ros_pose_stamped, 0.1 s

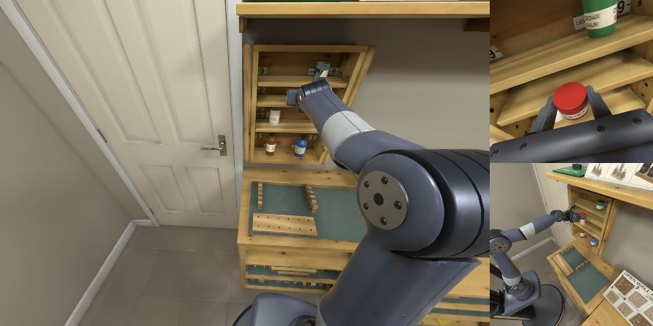R 696 142 1339, 93 12 -35, 13 -99 1, 49. Base. Camera 22 176 1563, 73 20 -65, 26 -97 0
pose: {position: {x: 0.6962, y: 0.1418, z: 1.3391}, orientation: {x: -0.821, y: -0.055, z: -0.567, w: 0.034}}
gripper: {position: 0.0493}
base: {forward: 0.0000, left: 0.0000, turn_left: 0.000}

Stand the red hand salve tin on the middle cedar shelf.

pose: {position: {x: 0.7295, y: 0.1463, z: 1.3382}, orientation: {x: -0.821, y: -0.054, z: -0.568, w: 0.034}}
gripper: {position: 0.0398}
